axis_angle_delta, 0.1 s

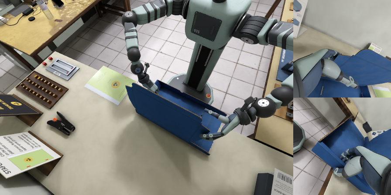R 495 -74 822, 1 -5 -100, -1 100 -5, 31, tips 13 19 104, 17 62 105, 3 64 105, -10 64 102. L 585 260 1051, 30 -92 -26, -88 -37 30, 81, tips 13 10 103, 18 -89 104, 3 -89 105, -10 -90 102. Base. Camera 847 232 1606, -34 -35 -87, -63 77 -6

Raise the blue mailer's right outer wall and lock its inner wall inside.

right position: 0.0 -0.5 -0.2; rotation: 0.53 0.85 0.05 0.3; gripper: 1.6; thumb: 0.0 0.3 -0.1; index: 0.0 -0.3 0.0; middle: 0.0 -0.1 0.0; ring: 0.0 0.1 0.0
left position: 0.0 0.0 0.0; thumb: 0.0 0.0 0.0; index: 0.0 -0.1 0.0; middle: 0.0 0.0 -0.1; ring: 0.0 0.0 0.0
base: 0.0 0.0 0.0
